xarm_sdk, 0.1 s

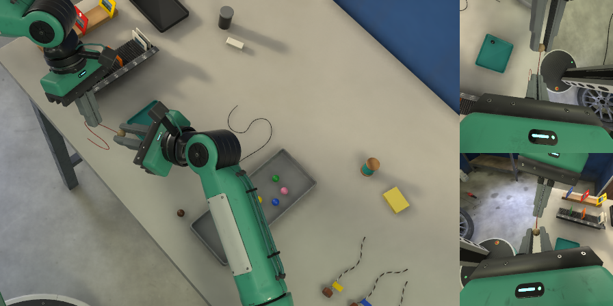R 444 273 161, -45 70 -56, 78 61 14, 15. L 410 334 148, 4 -51 -86, -90 -40 19, 1. Camera 282 -144 1099, 31 28 -91, 85 -51 13
right.set_servo_cartesian([444.5, 272.6, 161.0, 166.3, -55.1, 139.3])
right.set_gripper_position(117)
left.set_servo_cartesian([410.5, 334.3, 148.5, 167.3, -28.0, -59.8])
left.set_gripper_position(11)

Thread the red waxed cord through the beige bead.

right.set_servo_cartesian([444.4, 272.5, 161.1, 166.3, -55.1, 139.3])
right.set_gripper_position(74)
left.set_servo_cartesian([415.1, 326.4, 150.4, 167.3, -28.1, -59.8])
left.set_gripper_position(39)
